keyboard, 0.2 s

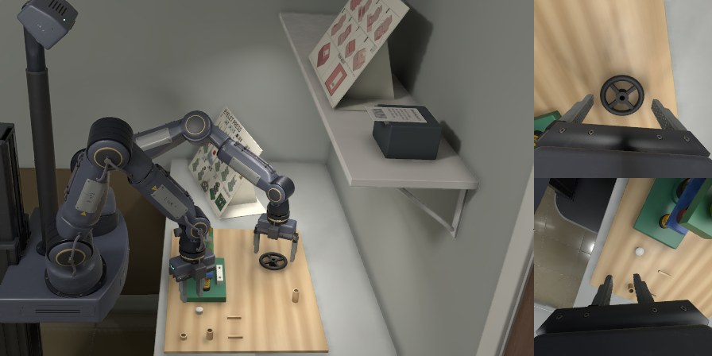R -116 1079 1367, 0 100 0, 82 0 57, 37. L 111 1137 1667, 1 100 0, 95 -1 -30, 105. Base. Camera 1190, 4 47 88, 100 -8 0

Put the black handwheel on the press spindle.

L> a1 f11
